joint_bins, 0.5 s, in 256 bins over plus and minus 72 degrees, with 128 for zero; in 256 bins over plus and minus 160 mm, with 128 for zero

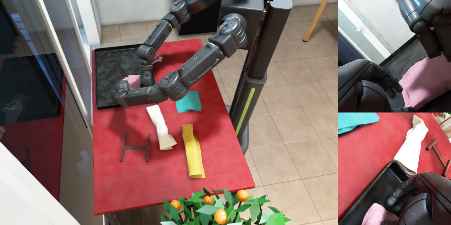R joints 61 -11 -93 53 80 -52 -52, 450 188 36, 20 -14 -97, -33 92 -20, 23, tips 12 21 104, 19 57 106, 5 57 105, -8 34 55, -18 33 50. L joints 58 46 -95 58 -11 45 70, 554 229 38, 13 -39 -91, -40 82 -41, 22, tips 12 -22 105, 20 -56 105, 6 -56 105, -8 -34 56, -18 -33 50. Torso joints 760. Base. Camera 158 1144 1161, 10 -58 -81, -98 -19 1

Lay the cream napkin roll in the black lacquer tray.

131 131 129 137 130 131 142 74 128 128 128 128 128 128 128 128 128 128 128 128 128 128 128 131 140 127 144 128 119 134 70 128 128 128 128 128 128 128 128 128 128 128 128 128 128 128 128 128 128 128
